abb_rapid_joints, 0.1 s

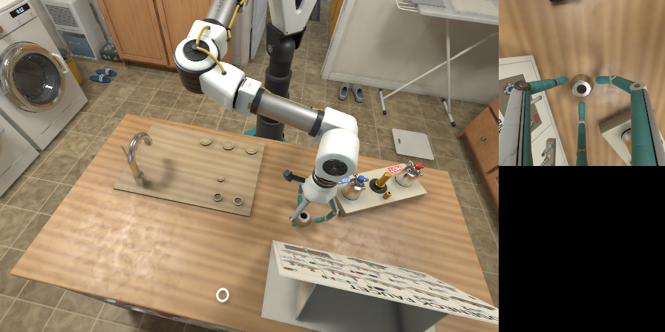R joints 65 52 -76 90 74 -83 -61, 601 -360 25, 0 0 -100, -13 99 0, 64, tips 0 -39 199, 33 19 199, -34 19 200. Torso joints 427. Base. Camera 756 -696 698, -47 35 -81, 55 84 5
MoveAbsJ [64.6,52.4,-76.0,90.4,74.1,-83.5,-60.5], vmax, fine, tool0;
g_MoveTo 64.3;
Set_thumb [0.0,-38.6,199.4];
Set_index [33.1,19.4,199.2];
Set_middle [-33.5,19.2,199.7];
Set_torso [426.5];
Set_base [0.0,0.0,0.0];

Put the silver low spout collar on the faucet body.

MoveAbsJ [63.6,52.0,-76.3,89.5,73.4,-82.2,-60.9], vmax, fine, tool0;
g_MoveTo 64.4;
Set_index [33.5,19.4,199.1];
Set_middle [-33.6,19.1,199.6];
Set_base [0.1,0.0,0.0];
